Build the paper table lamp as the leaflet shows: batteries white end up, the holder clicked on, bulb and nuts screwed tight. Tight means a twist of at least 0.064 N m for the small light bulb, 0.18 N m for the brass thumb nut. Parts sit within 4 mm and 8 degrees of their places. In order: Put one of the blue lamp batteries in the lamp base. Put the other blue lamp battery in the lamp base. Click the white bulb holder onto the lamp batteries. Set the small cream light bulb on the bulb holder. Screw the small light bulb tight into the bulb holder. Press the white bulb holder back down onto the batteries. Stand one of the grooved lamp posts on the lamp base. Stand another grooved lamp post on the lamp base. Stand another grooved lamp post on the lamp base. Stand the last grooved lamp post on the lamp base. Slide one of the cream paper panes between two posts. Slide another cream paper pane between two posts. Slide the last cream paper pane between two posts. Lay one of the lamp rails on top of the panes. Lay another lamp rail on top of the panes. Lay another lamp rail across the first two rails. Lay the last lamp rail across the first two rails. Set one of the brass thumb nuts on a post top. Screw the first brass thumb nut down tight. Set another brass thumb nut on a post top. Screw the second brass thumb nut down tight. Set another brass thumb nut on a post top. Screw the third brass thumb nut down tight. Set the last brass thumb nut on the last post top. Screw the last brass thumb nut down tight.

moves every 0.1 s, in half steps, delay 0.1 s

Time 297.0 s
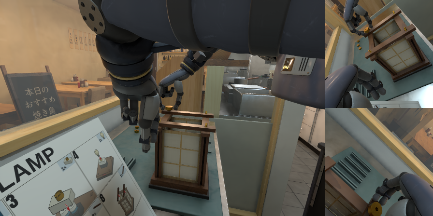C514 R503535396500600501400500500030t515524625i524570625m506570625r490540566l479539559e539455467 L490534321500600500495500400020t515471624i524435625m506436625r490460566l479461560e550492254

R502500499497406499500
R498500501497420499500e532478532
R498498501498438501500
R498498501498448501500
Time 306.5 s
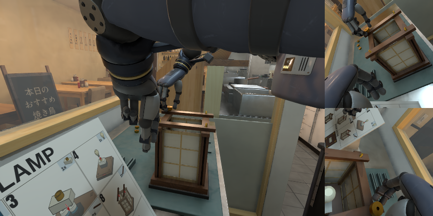C514 R503535396500600501421501439030t515525625i524570625m506569625r490540566l479539560e547453479 L490534321500600500495500400020t515471624i524435625m506436625r490460566l479461560e550492254

R498498501498452501500
R498498501498452501500e502516510
R498500501500452500500e498554525
R499502503500450500500e494580527
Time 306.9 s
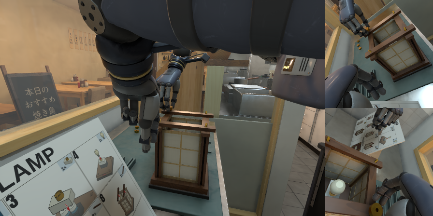C514 R503535396500600501448500414030t515525625i524570625m506569625r490540566l479539560e549451480 L490534321500600500495500400020t515471624i524435625m506436625r490460566l479461560e550492254

R501500502500448500500e494582520
R500500500500442500500e491582510
R500500500500426500500
R500500500500412500500
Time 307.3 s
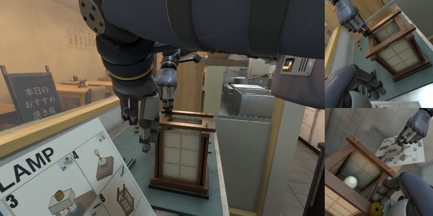C514 R503535396500600501488501401030t515525625i524570625m506569625r490540566l479539560e547469484 L490534321500600500495500400020t515471624i524435625m506436625r490460566l479461560e550493254

R499500498500402500500
R501502497500394500500e449524429
R501500497500392500500
R499500498501392502500e451504410
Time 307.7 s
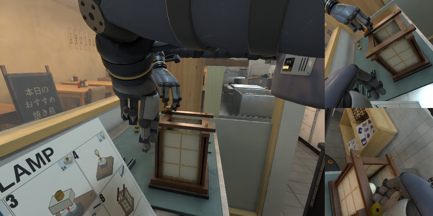C514 R503535396500600499560500420030t515525625i524570625m506569625r490540566l479539560e538478474 L490533321500600500495500400020t515471624i524435625m506436625r490460566l479461560e550492254

R500502500503392501500
R500500500503392501500e464492409
R500500500503392501500e473476414
R500500500503394503500e483462427
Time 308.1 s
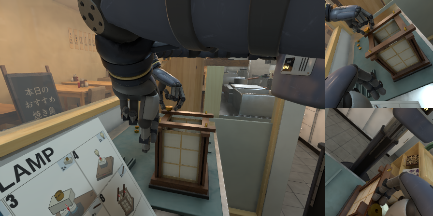C514 R503535396501600498599499490030t515525625i524570625m506569625r490540566l479539560e530479455 L490534321500600500495500400020t515471624i524435625m506436625r490460566l479461560e550492254

R500500500503408503500
R498498501503428503500
R499500503503458501500
R499500503
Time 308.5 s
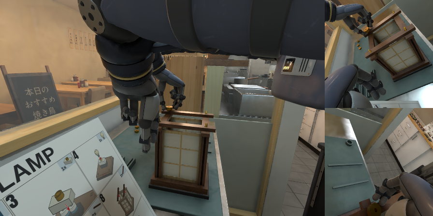C514 R503535396500600499587500550030t515525625i524570625m506569625r490540566l479539560e527474443 L490534321500600500495500400020t515471624i524435625m506436625r490460566l479461560e550493254

hold
hold
Rt500504500i499496500m500497500
Rt500506500i499495500m500495500
Ri500495500
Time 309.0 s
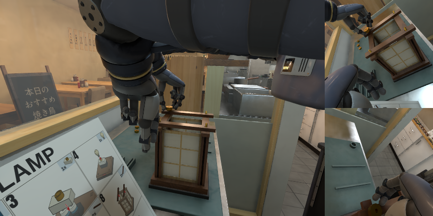C514 R503535396500600500585500552028t515526625i524569625m506568625r490540566l479539560e527474442 L490534321500600500495500400020t515471624i524435625m506436625r490460566l479461560e550493254

Rt499505500i500495500m500495500
Rt499500500i500495500m499500500
Rt500502499i500499500m500499500
Rt501508498i500498499m500498499r500500499l500500499
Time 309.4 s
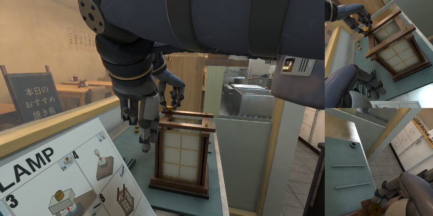C514 R503535396500600500585500552021t515528625i524563626m506565625r490540566l479539560e527474442 L490534321500600500495500400020t515471624i524435625m506436625r490460566l479461560e550493254

Rt501514496i499496498m500495498r500500497l501500497
Rt501511497
R500500500500514500500t501511497r500500497l501501497e502494504
R502500499500530500500m500495498r500500497l501501497
R501500502500550500500
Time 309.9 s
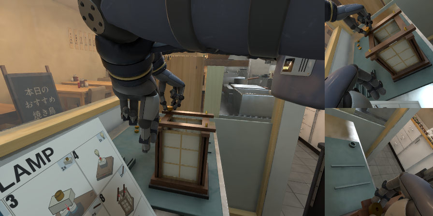C514 R503535396500600500588500548018t515531624i524563625m506564625r490540563l479539557e527473442 L490534321500600500495500400020t515471624i524435625m506436625r490460566l479461560e550493254

R501500502498566501500r500500497l500500498
R500500500498582501500e511506550
R500500500500596500500t502512497i499495499m500494498r500501497l500500498
R500500500500600500500t502513497i499494499m500493498l500501498e525502576
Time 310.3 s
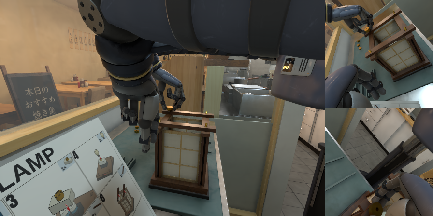C514 R503535396500600500600500501018t515531624i524563625m506564625r490540560l479540554e528475449 L490534321500600500495500400020t515471624i524435625m506436625r490460566l479461560e550493254

R501500502500602500500t502515495i499493498r500501498
R501500502500602500500t502515496r500501498l500501499e538496586
R500500500498602501500m499493497l500501499
R500500500498602501500r499501499e548482579
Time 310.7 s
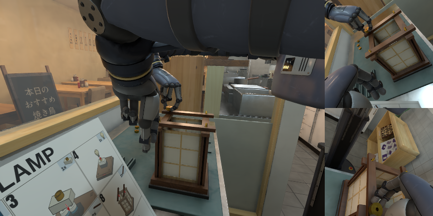C514 R503535396500600501572501431018t515531624i524563625m507564625r490541557l479541552e534475466 L490534321500600500495500400020t515471624i524435625m506436625r490460566l479461560e550492254

R500500500498602501500
R500500500499598503500
R500500500499592503500e537440534
R502500499498578501500e523422507
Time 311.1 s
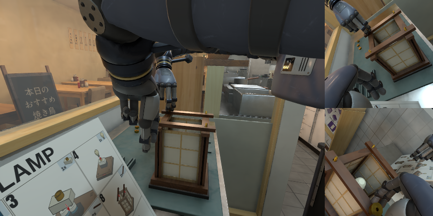C514 R503535396500600501504501400017t515531625i524562625m506564625r490542556l478542551e545470481 L490534321500600500495500400020t515471624i524435625m506436625r490460566l479461560e550492254

R502500499500562500500
R500500500500554500500
R500500500500550500500e505452482
R502500499499552498500e502488495
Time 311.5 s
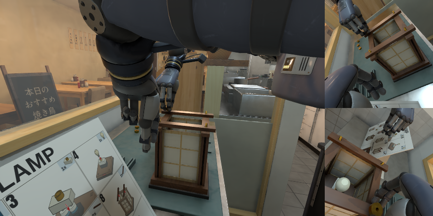C514 R503535396500600501454500411017t515531625i524562625m506564625r490542556l478542551e548454481 L490534321500600500495500400020t515471624i524435625m506436625r490460566l479461560e550492254

R502500499499556498500e498526510
R498500501500558500500e491552515
R498500501501562502500e484566509
R498500501501578502500
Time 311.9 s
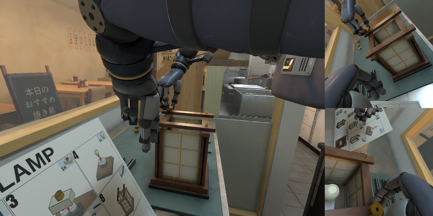C514 R503535396501600500422501437017t515531625i524562625m506564625r490542556l478542551e548457482 L490533321500600500495500400020t515471624i524435625m506436625r490460566l479461560e550492254

R498500501500596500500
R499500498500602500500
R499500498502604499500e447502414
R500500500502604499500t504515495r500501499e451492404
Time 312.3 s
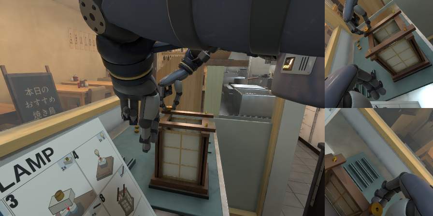C514 R503535396500600499400500499017t515531625i524562625m506564625r490542556l478542551e540465474 L490534321500600500495500400020t515471624i524435625m506436625r490460566l479461560e550492254

R501500502502602499500e459496407
R501500502502602499500e466502414
R503500501502600499500e476480412
R502500499501584497500e486468425
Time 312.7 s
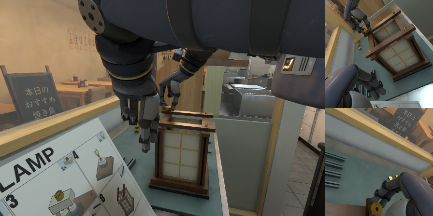C514 R502535396500600499429500570017t516531624i524563625m506564625r490543556l478542551e531464455 L490534321500600500495500400020t515471624i524435625m506436625r490460566l479461560e550492254

R502500499501562497500t501514496
R501500502502534499500
R501500502
hold
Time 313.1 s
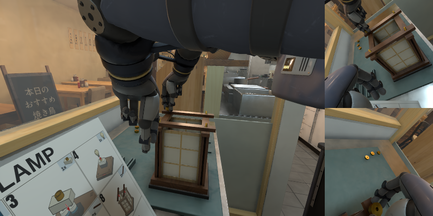C514 R503535396500600500469500595017t516531624i524563625m506564625r490543556l478542551e529461445 L490534321500600500495500400020t515471624i524435625m506436625r490460566l479461560e550492254

hold
hold
hold
Rt501511497i499495498m500495498
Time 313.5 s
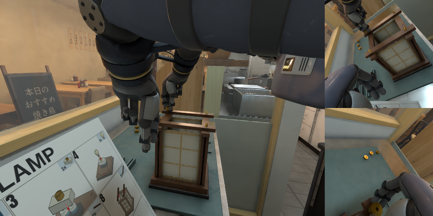C514 R503535396500600500469500595017t515531624i524563625m506564625r490543556l478542551e529461444 L490534321500600500495500400020t515471624i524435625m506436625r490460566l479461560e550492254

Rt500504499i500498499m500498499
Rt500499500i500501500m500501500
Rt500498500i500502500m500502500
Rt500497500i500503500m500503500
Rt500496500i500504500m500504500
Rm500502500
Rt500497500i500502500r500499502l500499501
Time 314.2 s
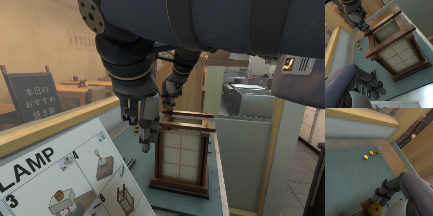C514 R503535396500600500469500595025t515527625i524566625m506568625r490543556l478542551e529461444 L490534321500600500495500400020t515471624i524435625m506436625r490460566l479461560e550492254

R500498500500498500500i500501500r501497503l501497503
R500498500500484500500t500499500m500501500r500498506l501498505
R500500500500466500500i500501500r500499504
R501500502500438500500l500500502e513480534
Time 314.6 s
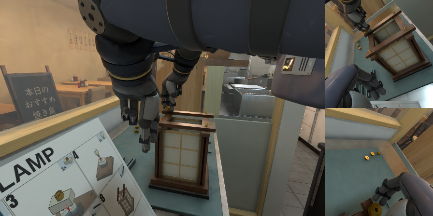C514 R503535396500600500464500593029t515524624i524568625m506569625r490540559l479539554e529461445 L490534321500600500495500400020t515471624i524435625m506436625r490460566l479461560e550492254

R501500502498414501500r500500502l500500502
R501498502498402501500e527480571
R501498502500400500500r500500502
R500500500500400500500r500500502l500500502e538490581
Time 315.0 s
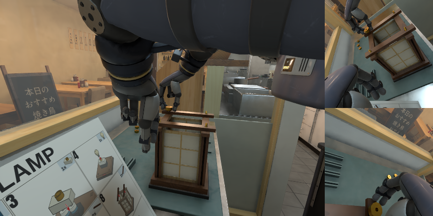C514 R503535396500600500418500557030t515524624i524569625m506569625r490540563l478539557e533457456 L490534321500600500495500400020t515471624i524435625m506436625r490460566l479461560e550492254

R500500500498400501500r500500502
R502498499498400501500r500500502e549500581
R501498502500402500500l501500501
R499500503500414500500r500500501
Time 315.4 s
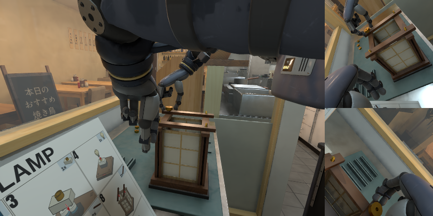C514 R503535396500600501401500484030t515524624i524569625m506569625r490540565l478539559e542456473 L490534321500600500495500400020t515471624i524435625m506436625r490460566l479461560e550492254

R498500501497426499500e528476523
R499500498497432499500
R497498499497442499500
R498498501498448501500e503508507
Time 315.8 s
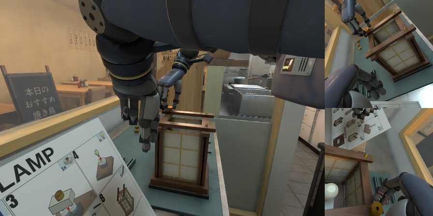C514 R503535396500600501428501430030t515524624i524569625m506569625r490540566l479539559e548452480 L490534321500600500495500400020t515471624i524435625m506436625r490460566l479461560e550492254

R498498501500450500500e499548522
R498500501500448500500e494582527
R498500501498438501500e493600523
R501500502498430501500e488600508
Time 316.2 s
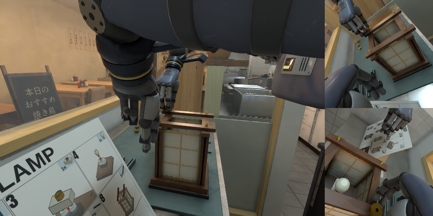C514 R503535396500600501461501408030t515524624i524569625m506569625r490540566l479539559e548461483 L490534321500600500495500400020t515471624i524435625m506436625r490460566l479461560e550492254

R501502502500420500500
R500502500500410500500
R499500498500402500500
R499500498501400502500
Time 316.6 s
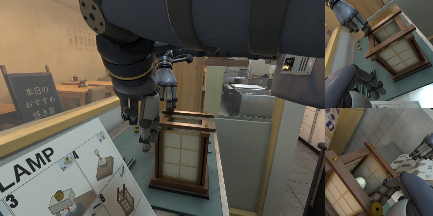C514 R503535396500600500520500402030t515524624i524569625m506570625r490540566l479539559e543477480 L490534321500600500495500400020t515471624i524435625m506436625r490460566l479461560e550492254

R499500498501400502500e452504421
R500500500503398501500
R500500500503398501500e458484411
R499500498503400501500
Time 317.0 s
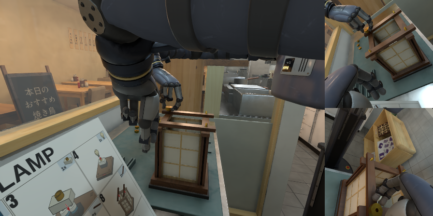C514 R503535396500600499582500443030t515524624i524569625m506570625r490540566l479539559e533480464 L490534321500600500495500400020t515471624i524435625m506436625r490460566l479461560e550493254

R499500498503400501500e475480419
R500502500503400501500e483466429
R499500503503406503500 Le500498500
R499498503503420503500
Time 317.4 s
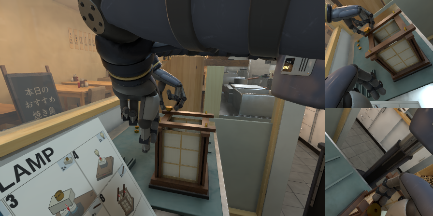C514 R503535396501600498599499516030t515524624i524569625m506570625r490540566l479539559e528476447 L490534321500600500495500400020t515471624i524435625m506436625r490460566l479461560e550493254

R500498500501444502500
R501502502501474502500
hold
R498500501
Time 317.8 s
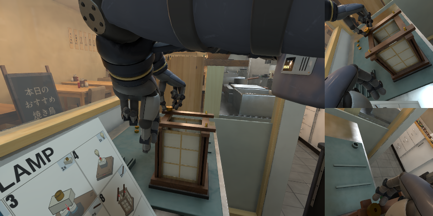C514 R503535396500600499583500556030t515524624i524569625m506570625r490540566l479539559e527473442 L490534321500600500495500400020t515471624i524435625m506436625r490460566l479461560e550492254

hold
Rt500505500i500496500m501496500
hold
Rt500505500i500496500m500496500
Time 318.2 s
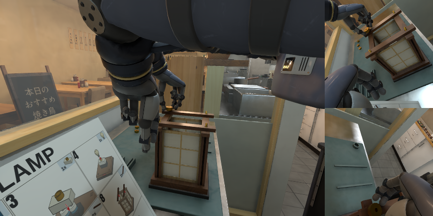C514 R503535396500600500583500556028t515525624i524568625m506569625r490540566l479539559e527473442 L490534321500600500495500400020t515471624i524435625m506436625r490460566l479461560e550492254

Rt500505500i500496500m500496500
Rt500499500i500496500m500496500
Ri499500500m500495500
Rt501507498i499499499m500499499
Rt501514497i499497499m500499499r500500498l500500498
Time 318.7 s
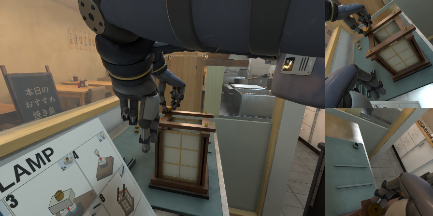C514 R503535396500600500583500555021t515527625i524563625m506563625r490540566l479539559e527473441 L490534321500600500495500400020t515471624i524435625m506436625r490460566l479461560e550492254

Rt501514497r500500497
Rt501511497i499495499m500496498r500500497l501500497
R501500502500506500500r500500497
R501500502500522500500r500500497l501501497
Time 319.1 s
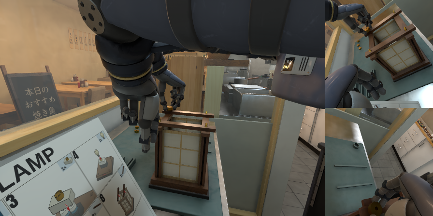C514 R503535396500600500583500555019t515531624i524565625m507564625r490540563l479539557e527473441 L490534321500600500495500400020t515471624i524435625m506436625r490460566l479461560e550492254

R500500500500540500500r500500497
R500500500500558500500e503506521
R500500500500574500500r500501497l500500498
R503500501500590500500t502511497i499494498m499495498l500500498
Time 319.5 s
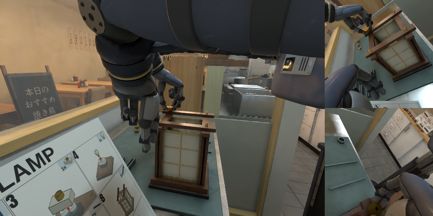C514 R503535396500600500596500529019t514530624i523564625m507564625r490540560l479540554e527474444 L490534321500600500495500400020t515471624i524435625m506436625r490460566l479461560e550492254

R503500501498598501500t503512497r500501497l500500498e518506569
R501500502498600501500t503514496i499494498m499494498l500501499
R500498500498602501500t503515496r499501499l500501499e533498584
R502498499498602501500r499501499
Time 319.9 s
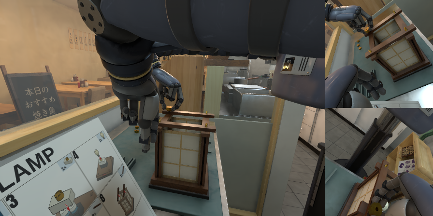C514 R503535396500600501591501459019t514530624i523563625m506564625r490541557l479540552e531476458 L490534321500600500495500400020t515471624i524435625m506436625r490460566l479461560e550492254

R502498499498602501500l500501499e546486584
R502498499498602501500
R502500499498598501500e549470566
R500500500498592501500
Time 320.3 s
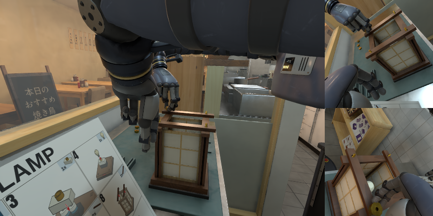C514 R503535396500600501536501407018t514530624i523563625m506564625r490542556l478542551e540473476 L490534321500600500495500400020t515471624i524435625m506436625r490460566l479461560e550492254

R500500500498586501500
R499498498500572500500t504510497i500496499m500495498r500501499e524438514
R501498497500556500500
R501500497500532500500t506510497r500501500
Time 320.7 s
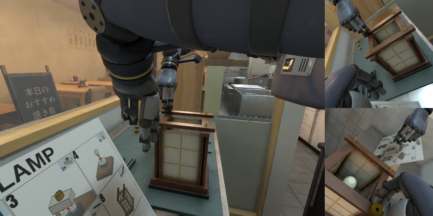C514 R503535396500600500473500404018t513531624i523563625m506565625r490542556l478542551e547463483 L490533321500600500495500400020t515471624i524435625m506436625r490460566l479461560e550492254

Rm500494498
R498498501500502500500t506512497m500493498
Rt506514497i499496499
Rt505514496i499495499m500493497
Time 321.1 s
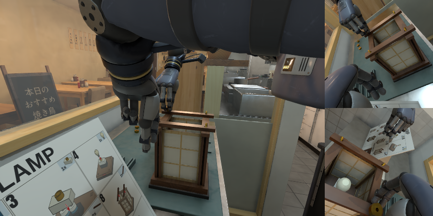C514 R503535396500600500460500408018t514530624i524562625m506564625r490543556l478542551e548458482 L490534321500600500495500400020t515471624i524435625m506436625r490460566l479461560e550492254

hold
hold
R499498498t505514496i498495498
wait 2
Rt504511497i499496499m499494498
Rt501504499i500499499m500498499
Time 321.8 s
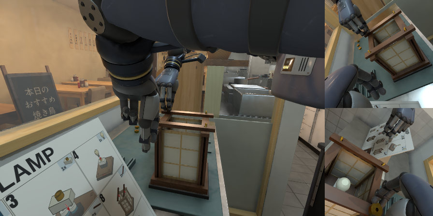C514 R503535396500600500460500408018t514530624i524562625m506564625r490543556l478542551e548458482 L490534321500600500495500400020t515471624i524435625m506436625r490460566l479461560e550492254

Rt500499500i500501500m500501500
Rt500498500i500502500m501502500
Rt501497500i500503500m500503500
Rt501497500i500504500m500504500
Ri500503500m500502500
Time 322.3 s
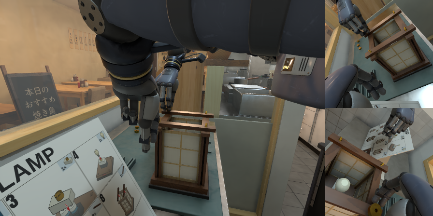C514 R502535396500600500460500409024t514527624i524565624m507567625r490543556l478542551e548458482 L490534321500600500495500400020t515471624i524435625m506436625r490460566l479461560e550492254

Rt500498500m500501500r500500501l500500501
R502500499500498500500i500501501r500497503l500498504
R500502500500486500500t501499500i500501501r500498506l500499503
R500502500500468500500i500501500r500500504l501498505
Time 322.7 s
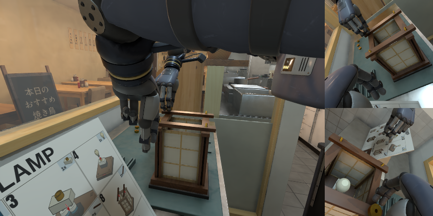C514 R503535395500600500462500408029t514525624i524568625m507569625r490541558l478540553e548458482 L490534321500600500495500400020t515471624i524435625m506436625r490460566l479461560e550492254

R500502500500444500500i500501500r500500503l501500503e487576506
R498502501500428500500r500500502l500500503e481588496
R499502503498444501500r500500502l500500502
R502500499498474501500m500501500r500500502
